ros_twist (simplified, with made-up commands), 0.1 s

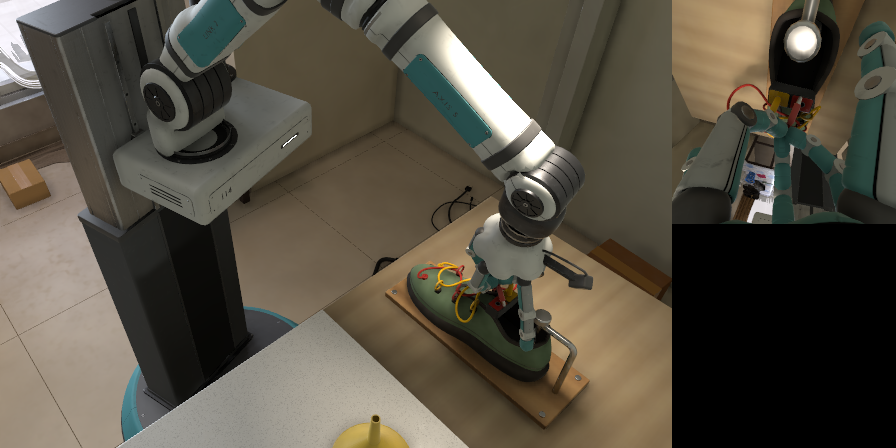R 620 39 149, -12 22 -97, -87 -49 0, 0, tips 0 -8 135, 102 -33 138, 5 6 136, -6 5 136, -102 -33 138. Base. Camera 730 -590 825, -39 61 -69, 84 54 0

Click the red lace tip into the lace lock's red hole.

twist: {linear: {x: -0.015, y: -0.001, z: 0.001}, angular: {x: 0.00, y: 0.00, z: 0.00}}
gripper: {position: 0.000}
thumb: {thumb_x: 0.000, thumb_y: 0.000, thumb_z: 0.000}
index: {index_x: 0.000, index_y: 0.000, index_z: 0.000}
middle: {middle_x: 0.000, middle_y: 0.000, middle_z: 0.000}
ring: {ring_x: 0.000, ring_y: 0.000, ring_z: 0.000}
little: {little_x: 0.000, little_y: 0.000, little_z: 0.000}
cmd_vel: {linear: {x: 0.000, y: 0.000}, angular: {z: 0.00}}
